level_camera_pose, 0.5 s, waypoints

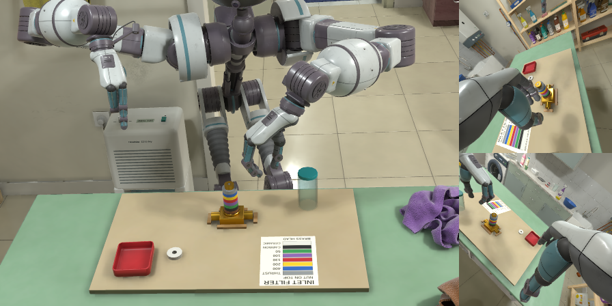R -355 812 1501, 0 100 0, 20 0 -98, 83, tips 21 -14 152, 22 126 154, 8 54 93. L 23 931 1373, 0 100 0, 91 0 42, 30, tips 21 -32 153, 33 -82 155, 9 -83 154. Camera 1103, -4 54 84, 100 8 0
R411703625500600500520500402083t500500500i500500500m500500500 L506733593500600500591500542030t500500500i500500500m500500500

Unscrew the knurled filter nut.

Ri500504498 L483734589500600501600500499029t500499500m500501500
